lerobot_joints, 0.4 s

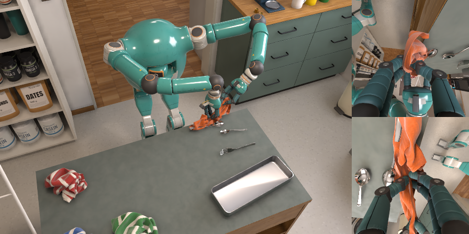R joints 122 10 -72 60 92 -94 -125, 487 159 890, -2 -1 -100, -94 -35 2, 0, tips 0 -9 147, 12 5 147, -12 4 147. L joints 100 105 -83 115 -36 52 20, 449 244 925, 9 -70 -71, 99 14 -2, 0, tips 0 7 145, 12 -1 147, -12 -1 147. Torso joints 388. Base. Camera 1437 -341 2101, -62 20 -76, 32 95 -1
{"right_j1.pos": 121.6, "right_j2.pos": 9.7, "right_j3.pos": -72.0, "right_j4.pos": 59.5, "right_j5.pos": 91.8, "right_j6.pos": -94.1, "right_j7.pos": -124.7, "right_grip.pos": 0, "right_thumb_x.pos": 0.0, "right_thumb_y.pos": -8.6, "right_thumb_z.pos": 147.0, "right_index_x.pos": 11.5, "right_index_y.pos": 4.5, "right_index_z.pos": 146.6, "right_middle_x.pos": -11.5, "right_middle_y.pos": 4.3, "right_middle_z.pos": 146.9, "left_j1.pos": 100.0, "left_j2.pos": 105.4, "left_j3.pos": -82.7, "left_j4.pos": 115.1, "left_j5.pos": -36.2, "left_j6.pos": 51.8, "left_j7.pos": 19.6, "left_grip.pos": 0, "left_thumb_x.pos": 0.0, "left_thumb_y.pos": 6.9, "left_thumb_z.pos": 144.7, "left_index_x.pos": 11.5, "left_index_y.pos": -1.3, "left_index_z.pos": 147.0, "left_middle_x.pos": -11.5, "left_middle_y.pos": -1.3, "left_middle_z.pos": 147.3, "t1.pos": 388.3, "forward.pos": 0.0, "left.pos": 0.0, "turn_left.pos": 0.0}

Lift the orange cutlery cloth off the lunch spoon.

{"right_j1.pos": 122.6, "right_j2.pos": 7.1, "right_j3.pos": -71.0, "right_j4.pos": 57.8, "right_j5.pos": 92.4, "right_j6.pos": -93.3, "right_j7.pos": -124.6, "right_grip.pos": 0, "right_thumb_x.pos": 0.0, "right_thumb_y.pos": 27.9, "right_thumb_z.pos": 121.1, "right_index_x.pos": 11.5, "right_index_y.pos": -23.2, "right_index_z.pos": 129.7, "right_middle_x.pos": -11.5, "right_middle_y.pos": -20.3, "right_middle_z.pos": 131.5, "left_j1.pos": 99.3, "left_j2.pos": 107.9, "left_j3.pos": -82.9, "left_j4.pos": 114.6, "left_j5.pos": -34.8, "left_j6.pos": 53.9, "left_j7.pos": 16.9, "left_grip.pos": 0, "left_thumb_x.pos": 0.0, "left_thumb_y.pos": -23.5, "left_thumb_z.pos": 123.9, "left_index_x.pos": 11.5, "left_index_y.pos": 24.1, "left_index_z.pos": 130.2, "left_middle_x.pos": -11.5, "left_middle_y.pos": 25.4, "left_middle_z.pos": 130.2, "t1.pos": 388.7, "forward.pos": 0.2, "left.pos": -0.1, "turn_left.pos": 0.0}
